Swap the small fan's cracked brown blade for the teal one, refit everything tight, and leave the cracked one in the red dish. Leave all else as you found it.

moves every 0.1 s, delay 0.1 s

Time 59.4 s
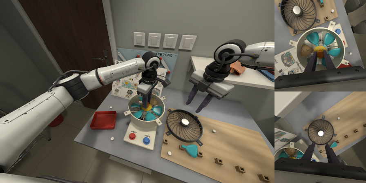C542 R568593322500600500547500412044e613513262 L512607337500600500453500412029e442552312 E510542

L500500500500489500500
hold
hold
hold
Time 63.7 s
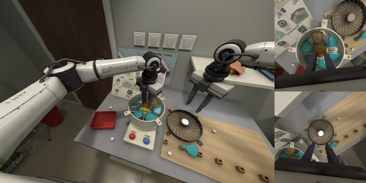C542 R568593322500600500547500412044e613513262 L512607337500600501568501427029e441542313 E510542

L500500500499454500500
L500500500500447500500e499506499
L500500500500447499500
L500500500500446499500
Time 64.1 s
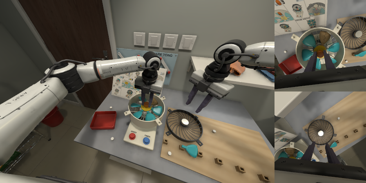C542 R568593322500600500547500412044e613514262 L512607337500600500596500472029e441544313 E510542

L500500500500446499500
L500500500500446499500
L500500500500446499500
L500500500500447500500
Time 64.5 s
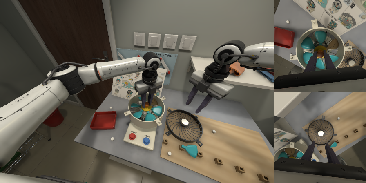C542 R568593322500600500547500412044e613514262 L512607337500600500586500552029e441545313 E510542

L500500500500447500500
L500500500501446500500
L500500500500446500500
L500500500500446500500
